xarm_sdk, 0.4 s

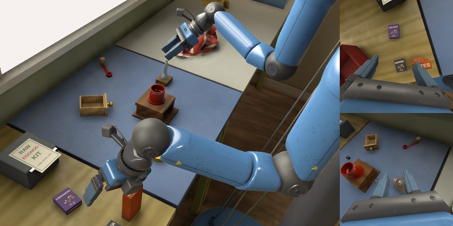R 479 -372 141, 64 29 -71, 42 -91 0, 40. L 483 290 143, 37 -1 -93, -67 -69 -26, 94. Base. Camera 328 749 813, 7 -76 -65, -97 -19 11
right.set_servo_cartesian([479.1, -372.2, 140.7, 179.8, -44.8, 25.0])
right.set_gripper_position(358)
left.set_servo_cartesian([482.9, 289.9, 142.7, -164.2, -15.4, -48.3])
left.set_gripper_position(850)
base.move(0.0, 0.0, 0.0)

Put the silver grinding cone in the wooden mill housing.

right.set_servo_cartesian([479.5, -376.0, 135.8, 179.9, -45.1, 24.9])
left.set_servo_cartesian([483.1, 290.4, 142.4, -164.2, -15.4, -48.3])
base.move(0.1, 0.0, 0.0)
